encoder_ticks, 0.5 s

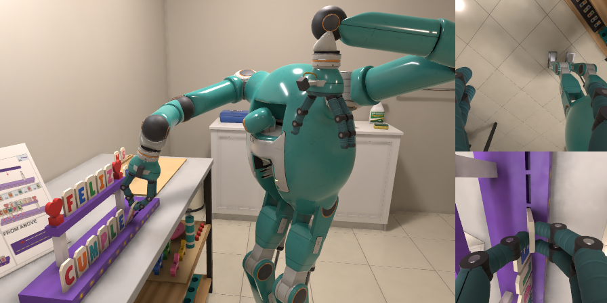R joints 85 15 -64 57 55 -93 -84, 589 -26 91, 24 -22 -95, -72 62 -32, 2, tips 0 -9 145, 12 10 146, -12 9 146. L joints 112 112 -78 131 -61 98 -45, 272 354 325, 0 0 -100, 0 -100 0, 126, tips 0 75 145, 12 -74 147, -12 -74 147. Torso joints 481. Base. Camera 849 827 488, -54 -80 -27, -83 56 0
3018,2223,1323,2696,2675,990,1095,2,0,-9,145,12,10,146,-12,9,146,3326,3317,1156,3534,1359,3167,1534,126,0,75,145,12,-74,147,-12,-74,147,481,0,0,2048

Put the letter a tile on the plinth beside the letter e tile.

3017,2225,1324,2671,2674,1005,1074,0,0,-2,142,12,3,143,-12,3,144,3326,3317,1156,3533,1359,3167,1534,126,0,75,145,12,-74,147,-12,-74,147,481,0,0,2048
